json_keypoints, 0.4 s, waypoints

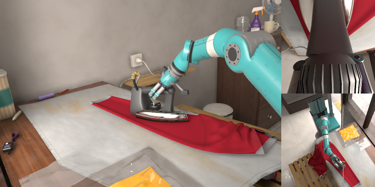R 682 -128 95, 63 25 -74, -37 93 0, 6, tips 0 -9 122, 10 11 123, -10 11 123. Camera 23 423 407, 76 -56 -33, -61 -79 -8
{"arm": {"points": [607.1, -157.7, 184.0, 687.0, -140.1, 95.2, 677.4, -116.0, 95.1], "thumb": [0.0, -9.4, 122.1], "index": [9.7, 10.7, 123.3], "middle": [-9.7, 11.2, 123.5]}}

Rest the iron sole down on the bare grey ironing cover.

{"arm": {"points": [607.2, -157.2, 184.8, 685.7, -137.5, 95.7, 678.3, -118.9, 95.5], "thumb": [0.0, -6.4, 122.4], "index": [9.7, 4.3, 123.3], "middle": [-9.7, 8.4, 123.2]}}
